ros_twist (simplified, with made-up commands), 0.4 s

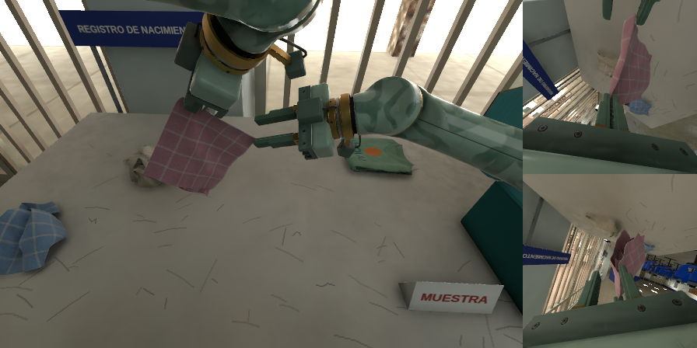R 595 22 190, 20 92 -34, -86 0 -51, 34. L 554 121 264, 43 55 -72, -88 8 -47, 3. Base. Head 3 42. Camera 220 4 426, 74 4 -67, 5 -100 0

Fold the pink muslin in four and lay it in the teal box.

right_twist: {linear: {x: -0.036, y: -0.066, z: 0.001}, angular: {x: -0.08, y: 0.30, z: -0.17}}
right_gripper: {position: 0.037}
left_twist: {linear: {x: 0.001, y: 0.000, z: 0.019}, angular: {x: -0.39, y: -0.03, z: 0.19}}
left_gripper: {position: 0.000}
cmd_vel: {linear: {x: 0.000, y: 0.000}, angular: {z: 0.000}}
head: {pan: 0.00, tilt: 0.00}
